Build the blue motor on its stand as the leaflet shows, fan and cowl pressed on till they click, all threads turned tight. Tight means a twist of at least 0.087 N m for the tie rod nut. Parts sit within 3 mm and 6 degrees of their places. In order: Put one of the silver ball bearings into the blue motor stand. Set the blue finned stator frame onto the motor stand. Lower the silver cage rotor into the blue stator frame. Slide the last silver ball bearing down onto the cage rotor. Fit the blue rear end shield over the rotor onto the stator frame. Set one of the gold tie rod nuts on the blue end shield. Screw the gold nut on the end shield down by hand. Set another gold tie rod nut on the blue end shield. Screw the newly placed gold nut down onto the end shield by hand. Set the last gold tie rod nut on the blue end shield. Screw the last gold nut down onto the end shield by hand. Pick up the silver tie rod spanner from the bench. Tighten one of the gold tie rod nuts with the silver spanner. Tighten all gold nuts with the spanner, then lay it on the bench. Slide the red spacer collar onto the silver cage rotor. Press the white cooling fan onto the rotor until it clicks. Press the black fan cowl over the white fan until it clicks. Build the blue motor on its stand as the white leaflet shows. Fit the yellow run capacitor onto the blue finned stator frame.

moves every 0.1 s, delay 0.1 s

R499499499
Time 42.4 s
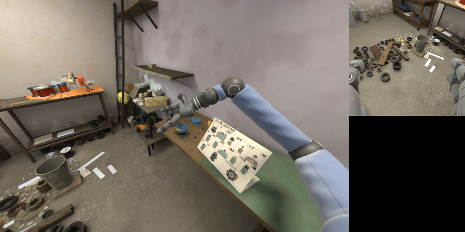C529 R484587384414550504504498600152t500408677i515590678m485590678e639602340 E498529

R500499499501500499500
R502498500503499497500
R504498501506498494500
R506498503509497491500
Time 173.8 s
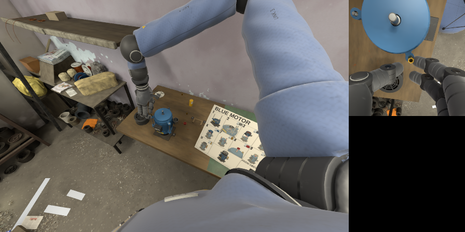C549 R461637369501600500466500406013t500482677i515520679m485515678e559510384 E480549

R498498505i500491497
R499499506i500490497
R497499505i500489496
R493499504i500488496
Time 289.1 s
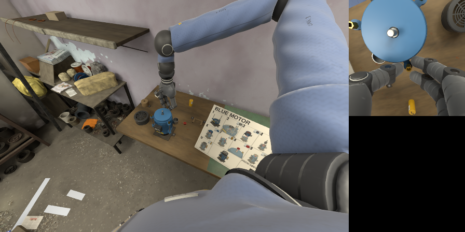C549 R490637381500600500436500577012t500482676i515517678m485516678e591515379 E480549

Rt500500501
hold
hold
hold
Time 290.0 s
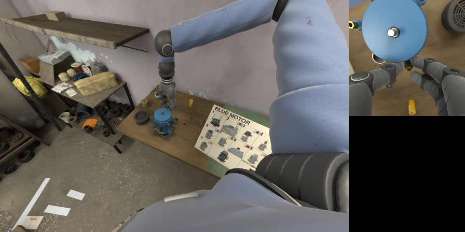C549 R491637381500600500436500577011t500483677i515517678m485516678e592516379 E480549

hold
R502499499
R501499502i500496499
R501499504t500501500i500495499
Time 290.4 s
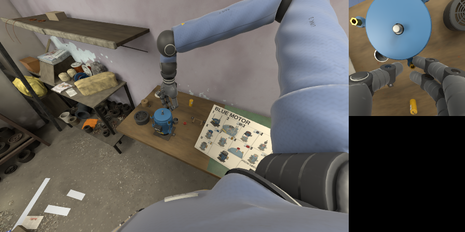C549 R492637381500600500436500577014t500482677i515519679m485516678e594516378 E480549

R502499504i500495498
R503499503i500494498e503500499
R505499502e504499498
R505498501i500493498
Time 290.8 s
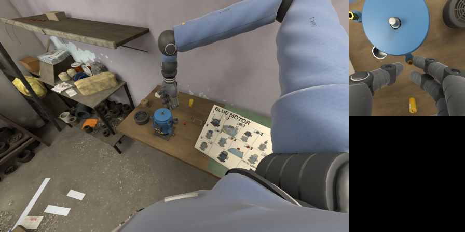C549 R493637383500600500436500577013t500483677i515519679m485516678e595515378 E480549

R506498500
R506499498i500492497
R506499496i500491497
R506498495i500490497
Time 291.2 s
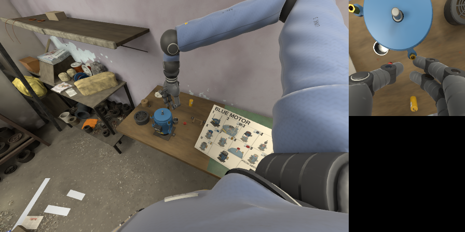C549 R496637383500600500436500577013t500483677i515521679m485516678e598516377 E480549

R506498498i500489496
R505498503i500487496
R493498508i500488495
R480498508i500499500
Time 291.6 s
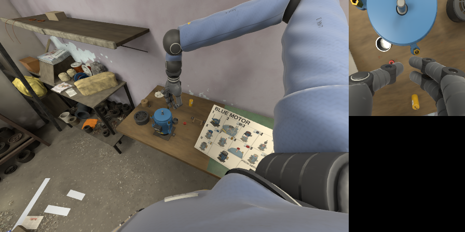C549 R496637386500600500436500577008t500483677i515510676m485516678e598516377 E480549

R477499495i500506502
R483499481e486498504
R496499481i500505502e498498500
R507498490
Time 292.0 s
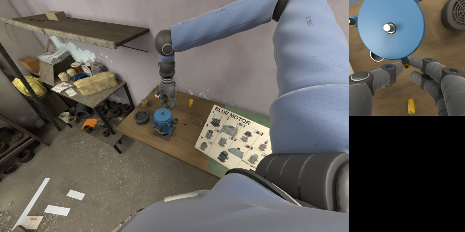C549 R491637381500600500436500577010t500483677i515515678m485516678e592515379 E480549

hold
R503499499
R501500502i500497499
R501499505i500496498
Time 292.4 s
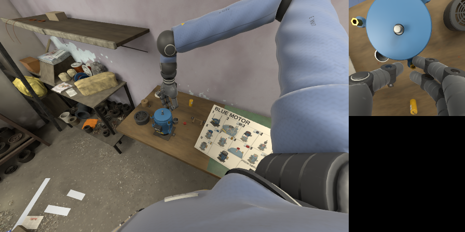C549 R492637381499600500436500577012t500483677i515519679m485516678e594515378 E480549

R502499505i500496498
R504499504i500495498
R505498503
R506498501i500494498
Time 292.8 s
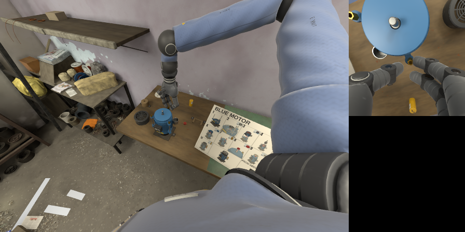C549 R493637383500600500436500577013t500483677i515519679m485516678e595516378 E480549

R506499499i500493498
R506499498i500492498
R506499496i500491498
R505499495i500490497
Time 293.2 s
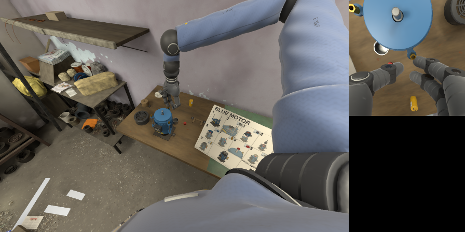C549 R496637383500600500436500577013t500483677i515521679m485516678e598516377 E480549

R506498499i500489497
R505498503i500487496
R493498507i500489496
R481499508i500501500e481498506
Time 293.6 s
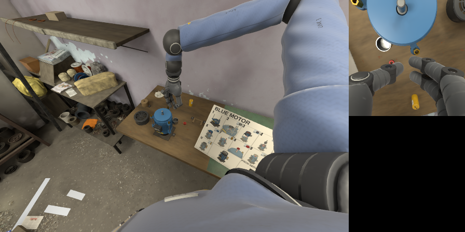C549 R496637385500600500436500577008t500483677i515510676m485516678e598517377 E480549

R478500496i500506502
R483499481
R496498481i500504501
R507498490
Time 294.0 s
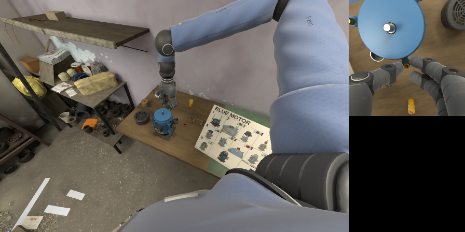C549 R491637381500600500436500577010t500483677i515515678m485516678e592515379 E480549

hold
hold
R501500502
R501499505i500496499
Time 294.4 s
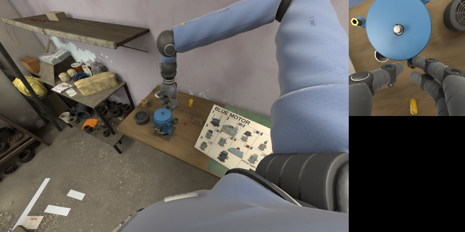C549 R492637381500600500436500577012t500483677i515519678m485516678e594516378 E480549

R503499505
R504499504i500495499
R505499503
R506499501i500494498
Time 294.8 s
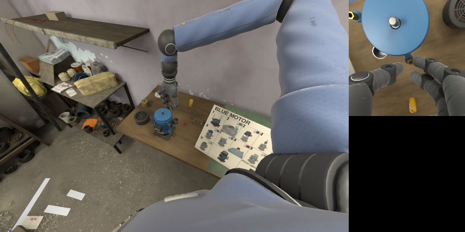C549 R493637383500600500436500577013t500483677i515519679m485516678e595516378 E480549

R506499499i500493498
R506499498i500492498
R506499496i500491497
R505499495i500490497
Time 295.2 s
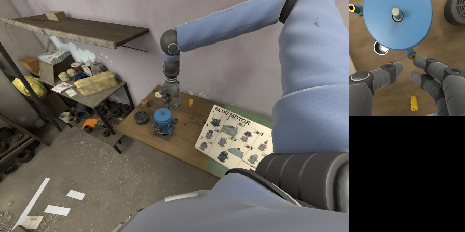C549 R496637383500600500436500577013t500483677i515520679m485516678e598516377 E480549

R506498499
R506499503i500488496e504501498
R494499508i500490497e493499502
R480498508i500501500e481499506
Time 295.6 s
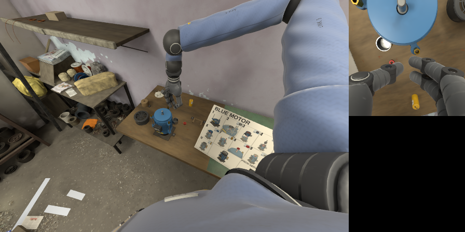C549 R497637386500600500436500577008t500483677i515510676m485516678e598516377 E480549

R477499495i500506502
R482499481
R491498483
hold
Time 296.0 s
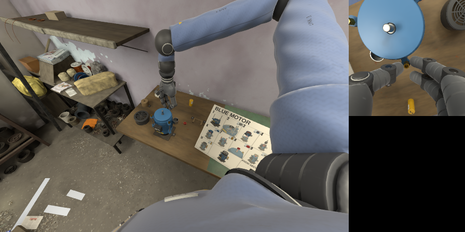C549 R490637381500600500436500577010t500483677i515515678m485516678e591515379 E480549

hold
hold
R504500497
R507500496
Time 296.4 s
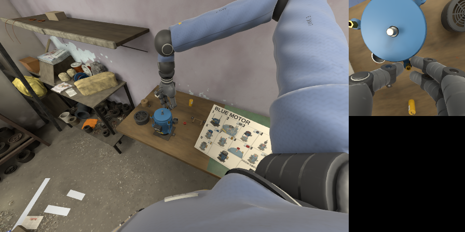C549 R490637381500600500436500577010t500483677i515515678m485516678e592515379 E480549

R506499497
hold
R501499501
R501499504i500497499
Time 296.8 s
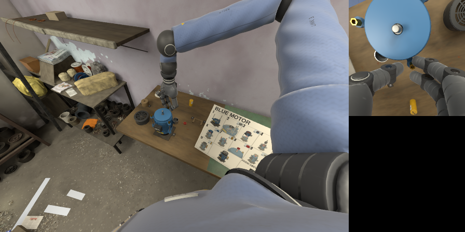C549 R492637381500600500436500577012t500483677i515518679m485516678e594516378 E480549

R503499505
R504499504i500496499
R505499503i500495498
R505499501i500494498
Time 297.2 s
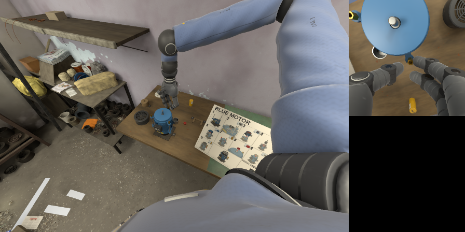C549 R493637383500600500436500577013t500483677i515520679m485516678e595516378 E480549

R505498499i500493498
R506498498i500492498
R506499496i500491497e505500498
R505499495e504499498
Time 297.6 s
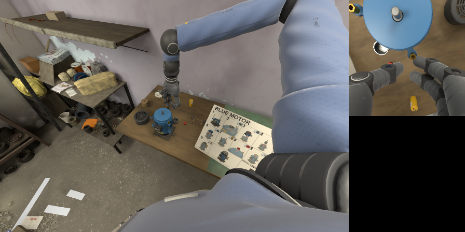C549 R496637384500600500436500577013t500483677i515520679m485516678e598516377 E480549

R505498498i500489496
R505498503
R494498507i500490496
R481499508i500501501
